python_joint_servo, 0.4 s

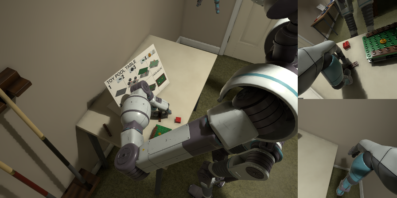R joints 16 73 12 109 68 -72 15, 604 -573 1112, 0 0 -100, 100 0 0, 119, tips 21 -14 152, 30 130 154, 6 130 155. L joints 55 40 -70 99 89 -81 -93, 463 95 750, 2 -1 -100, 78 62 1, 10, tips 24 -36 133, 26 -80 135, 9 -54 93. Torso joints 533. Camera 47 690 1866, 39 -46 -80, -77 -64 0
right.servo_j([0.273, 1.267, 0.209, 1.898, 1.180, -1.250, 0.265])
right.gripper.move(0.119)
right.move_thumb(0.021, -0.014, 0.152)
right.move_index(0.030, 0.130, 0.154)
right.move_middle(0.006, 0.130, 0.155)
left.servo_j([0.955, 0.698, -1.215, 1.734, 1.545, -1.406, -1.615])
left.gripper.move(0.010)
left.move_thumb(0.024, -0.036, 0.133)
left.move_index(0.026, -0.080, 0.135)
left.move_middle(0.009, -0.054, 0.093)
torso.move(0.533)

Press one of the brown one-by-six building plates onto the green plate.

right.servo_j([0.274, 1.267, 0.208, 1.897, 1.180, -1.249, 0.265])
right.move_thumb(0.021, -0.013, 0.152)
left.servo_j([0.950, 0.688, -1.220, 1.714, 1.539, -1.406, -1.621])
